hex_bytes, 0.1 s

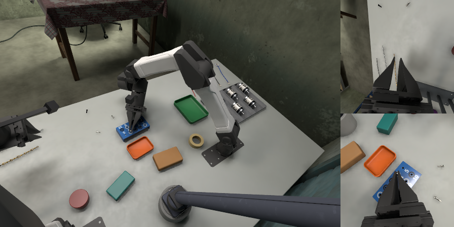R -53 603 396, -9 69 -71, -100 -6 7, 5. L -300 497 279, -4 93 37, 44 35 -83, 13. Camera 1440, 13 77 63, 99 -16 0

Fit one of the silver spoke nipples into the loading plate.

8038007FE800800800BCE800800800800800800D30
